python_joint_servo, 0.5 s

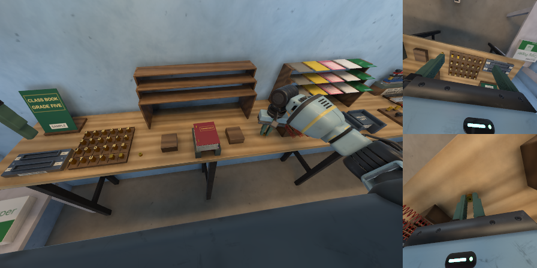R joints 73 46 -50 79 64 -97 42, 547 -380 877, -1 0 -100, 33 94 0, 14. L joints 132 70 -83 114 -71 112 -132, 384 368 1172, 0 0 -100, 0 100 0, 110. Torso joints 459. Base. Head -8 49. Camera 158 -11 1373, 65 -9 -76, -14 -99 0
right.servo_j([1.279, 0.804, -0.871, 1.384, 1.115, -1.684, 0.739])
right.gripper.move(0.014)
left.servo_j([2.304, 1.229, -1.442, 1.982, -1.238, 1.962, -2.311])
left.gripper.move(0.110)
torso.move(0.459)
base.move(0.000, 0.000, 0.000)
head.move(-0.141, 0.857)

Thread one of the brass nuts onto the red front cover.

right.servo_j([1.421, 0.824, -0.880, 1.459, 1.201, -1.831, 0.760])
right.gripper.move(0.001)
left.servo_j([2.306, 1.229, -1.441, 1.981, -1.238, 1.964, -2.311])
